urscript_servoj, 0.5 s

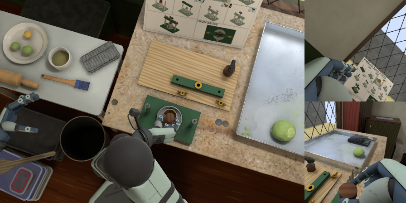R joints 143 -8 32 138 69 -23 156, 368 -294 206, 55 -43 -71, -60 -80 2, 14, tips 13 21 104, 13 58 105, 5 38 53, -8 36 47. L joints 128 56 35 121 -28 -4 13, 482 61 349, -13 -99 5, -98 14 12, 81, tips 13 10 103, 18 -89 104, 3 -89 105, -11 -90 102. Torso joints 685. Base. Camera 249 -194 1093, 21 -7 -98, -32 -95 0
servoj([2.4894, -0.1369, 0.5620, 2.4017, 1.2062, -0.3977, 2.7240]) # right
rq_move(211) # right
set_thumb([0.013, 0.021, 0.104]) # right
set_index([0.013, 0.058, 0.105]) # right
set_middle([0.005, 0.038, 0.053]) # right
set_ring([-0.008, 0.036, 0.047]) # right
servoj([2.2280, 0.9693, 0.6083, 2.1119, -0.4873, -0.0718, 0.2332]) # left
rq_move(0) # left
set_thumb([0.013, 0.010, 0.103]) # left
set_index([0.018, -0.089, 0.104]) # left
set_middle([0.003, -0.089, 0.105]) # left
set_ring([-0.011, -0.090, 0.102]) # left
set_torso([0.685])
set_base([0.000, 0.000, 0.0000])

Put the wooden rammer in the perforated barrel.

servoj([2.4770, -0.1262, 0.5214, 2.3664, 1.2083, -0.3726, 2.6794]) # right
rq_move(255) # right
set_thumb([0.014, 0.035, 0.101]) # right
set_index([0.015, 0.044, 0.101]) # right
set_base([0.000, 0.000, -0.0005])
